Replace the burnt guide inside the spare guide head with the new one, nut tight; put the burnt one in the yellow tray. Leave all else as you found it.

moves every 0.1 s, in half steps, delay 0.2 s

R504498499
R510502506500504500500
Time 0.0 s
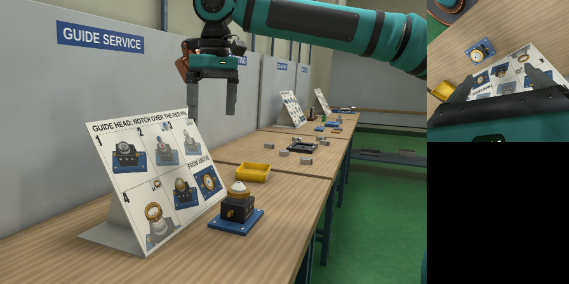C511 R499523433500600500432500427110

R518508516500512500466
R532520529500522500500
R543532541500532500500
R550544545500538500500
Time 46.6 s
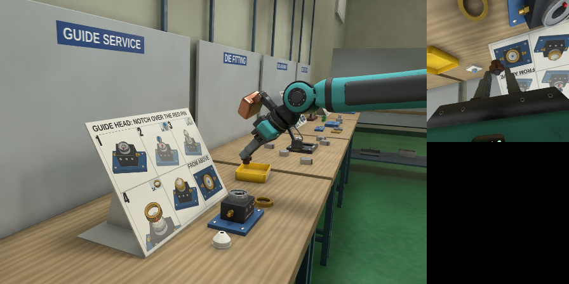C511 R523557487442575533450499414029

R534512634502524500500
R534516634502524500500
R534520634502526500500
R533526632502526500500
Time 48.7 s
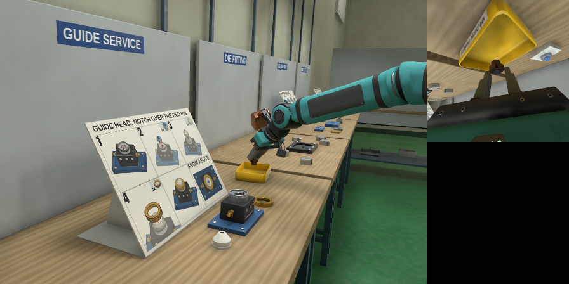C511 R538575549461575554419500442029

R501542498
R500544498
R501538498
R501530498
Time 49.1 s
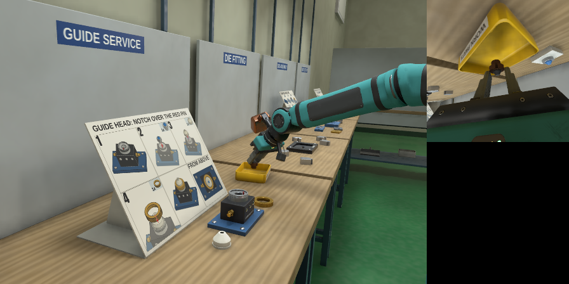C511 R538579549461574554419500442029

R501516498
R500508498500500500517
hold
hold
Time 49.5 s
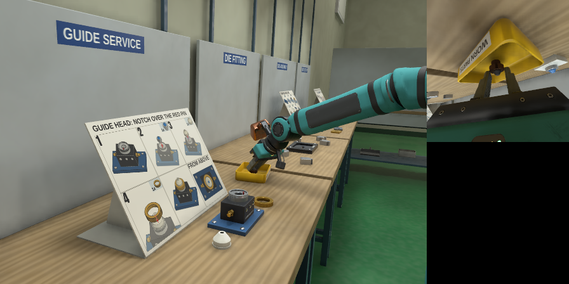C511 R538585549461574554419500442029

hold
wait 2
R501480498
R501464498500502500500
R497452497495510497500
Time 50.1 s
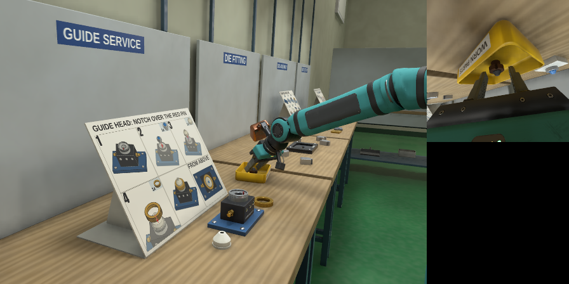C511 R537586549461575554419500442046

R489454497490520494500
R476460496484528492500
R466466496481534490504
R457472494479538489500
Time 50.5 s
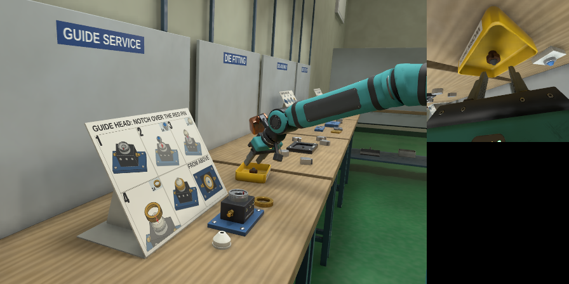C511 R536579549466577554415499448046

R453478493479540489500
R450484490479540491500
R450486490480538493500
R450490490478538495500
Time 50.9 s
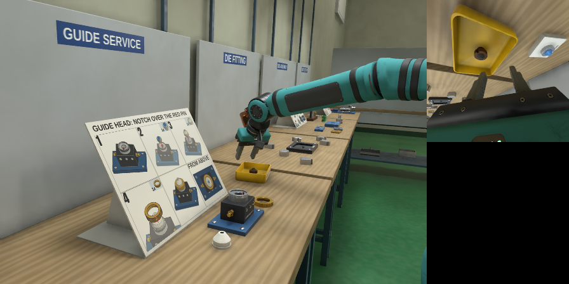C511 R530575548481585550406499466050

R448492490477538498500
R448496490477538498500
R448498490477538500500
R451500492475538500500
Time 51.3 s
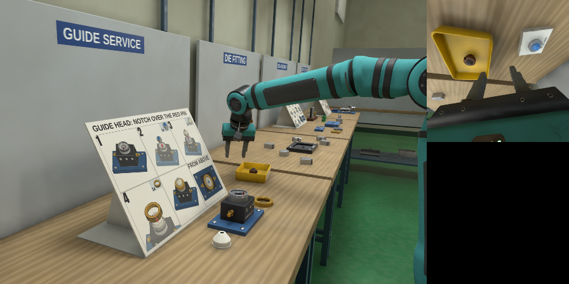C511 R519573546496592539400499492050

R448502490476538502500
R449504492476538504500
R450506490477538506500
R451508492477538506500
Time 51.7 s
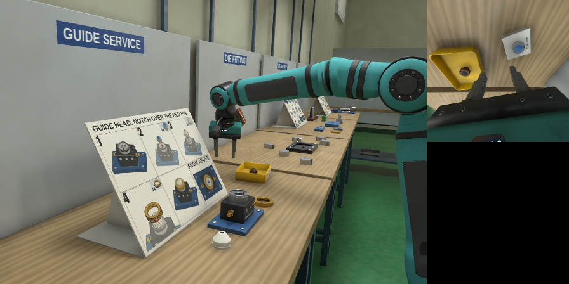C511 R510573545504597526401500516050

R452510491477538508500
R452516491479538507500
R459520492480536509500
R469520493484530508500
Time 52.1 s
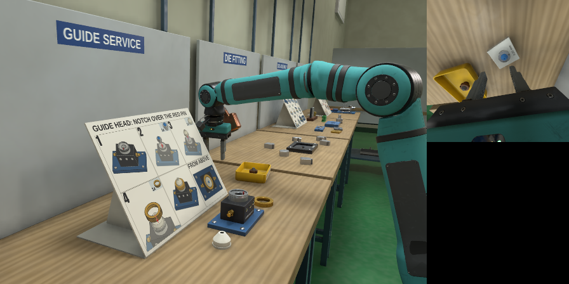C511 R501575544504599511408500539050

R481520497487522507500
R493512498493514506500
R498506499
hold
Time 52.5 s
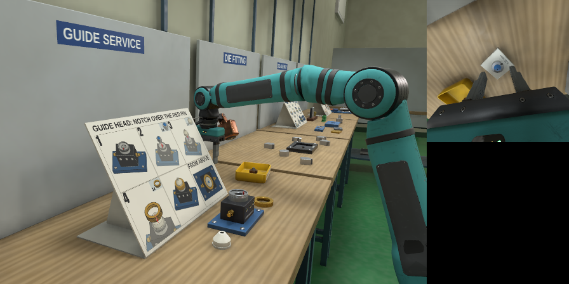C511 R496579543501600501416500554050

hold
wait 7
R504514499500500500494
R506528499
R506536499
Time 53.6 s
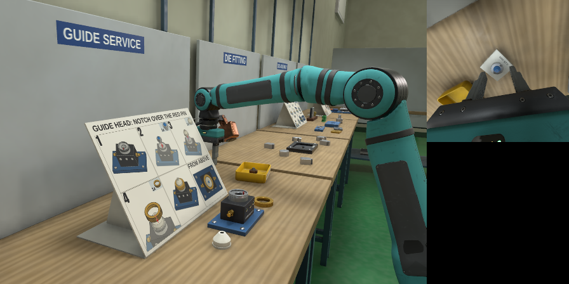C511 R495580543500600500417500556050

R504530499
R502518500
R502510500
hold
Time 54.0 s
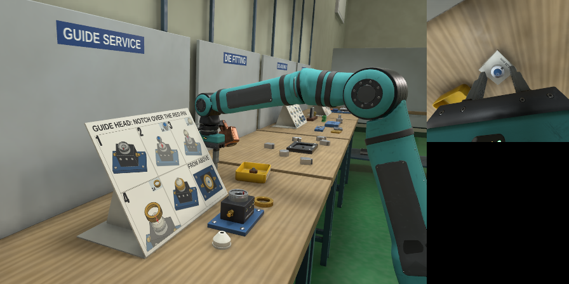C511 R496585543500600500417500556050

hold
R501496498500500500476
hold
hold
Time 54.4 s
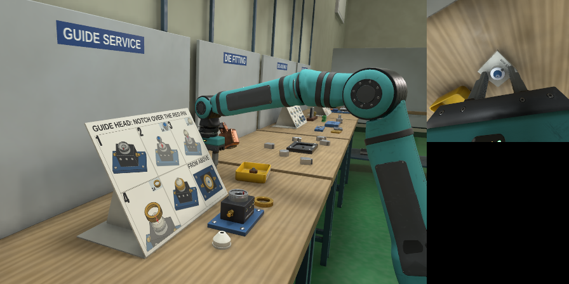C511 R496587543500600500417500556044

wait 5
R502496500
hold
hold
R502484500
R505470497500498500500
R517466487500488500500
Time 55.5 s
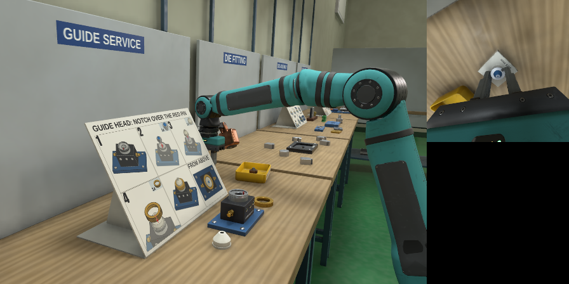C511 R496587543500600500417500556030

R532470478500476500500
R546476468500464500500
R554474460500458500500
R557474455500456500500
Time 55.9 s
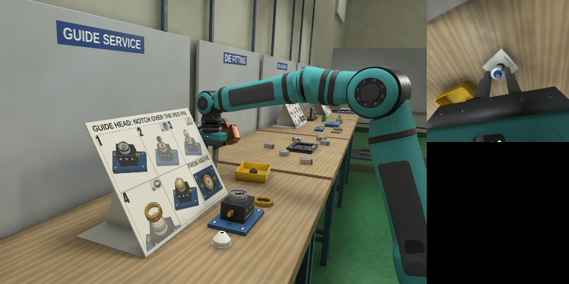C511 R499582541500600500414500550030

R556474453500456500500
R556474453500454500500
R554474451500454500500
R553474448500454500500
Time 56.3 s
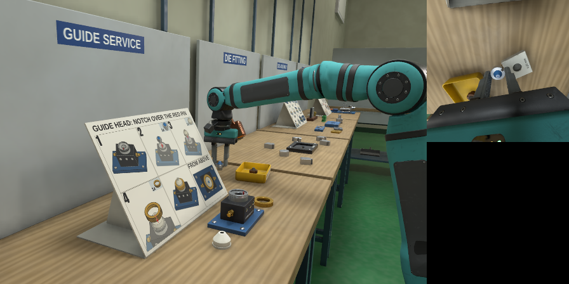C511 R508578534500600500404500526030

R550474446500454500500
R548474445500454500500
R548474445500454500500
R546476443500456500500
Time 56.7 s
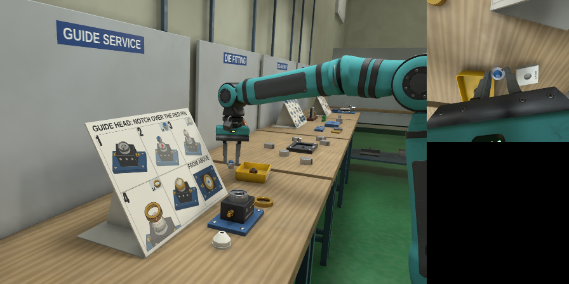C511 R517574525500600500400500498030

R543476442500456500500
R540476438500456500500
R538476437500454500500
R537478435498454500500
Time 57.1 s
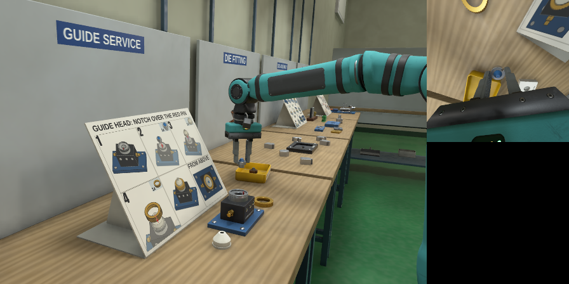C511 R524571517500600500404500474030

R533478434498454500500
R531478433498454500500
R528480431500454500500
R526480432500456500500
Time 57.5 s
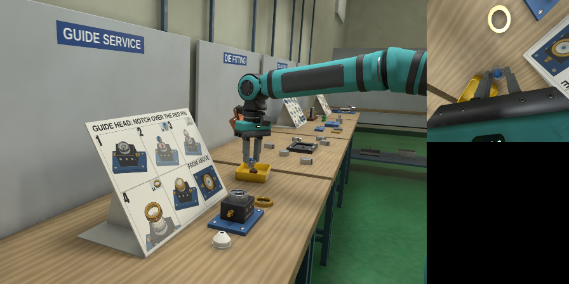C511 R532567504500600500417500445030

R521482429500456500500
R517482428500454500500
R515482426500454500500
R513484427500454500500
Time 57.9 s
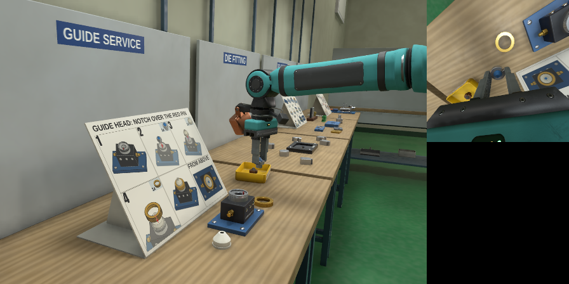C511 R536564492500600500435500424030

R508484426498456500500
R504488425498456500500
R498488424498454500500
R494490425500454500500
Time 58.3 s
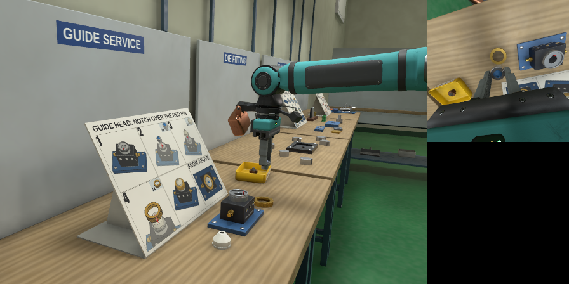C511 R538562480500600501459501409030

R488492427500454500500
R482496428498456500500
R476498430498454500500
R469502434498454500500
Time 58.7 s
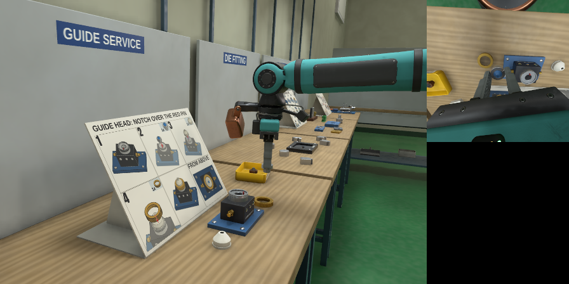C511 R537560468500600501483501401030

R462506437498454500500
R452512448498456500500
R444518458498456500500
R438522476500456500500
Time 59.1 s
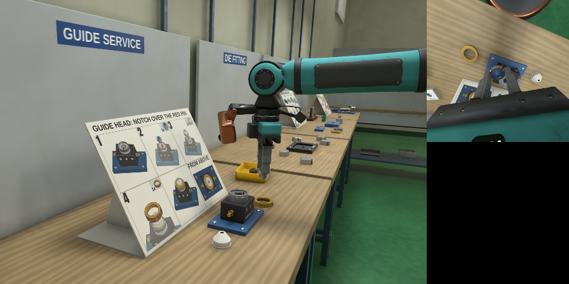C511 R532561455500600500515500401030

R440526492500456500500
R451526504500464500500
R468522510499476502500
R484514508499488502500
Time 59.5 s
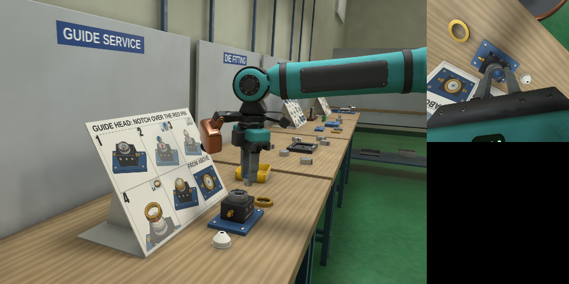C511 R521565449501600500541500409030

hold
R500500500
hold
hold
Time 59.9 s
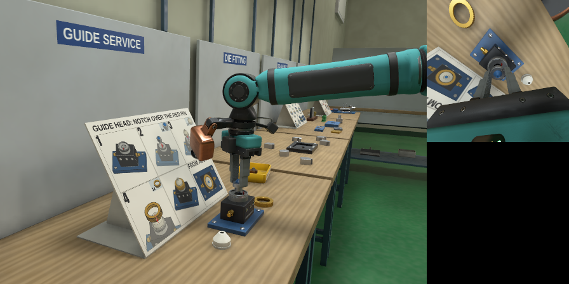C511 R517568451500600500551500414030

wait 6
R502500500
R504504501
R504508501500498500500
R504510501
R502510500
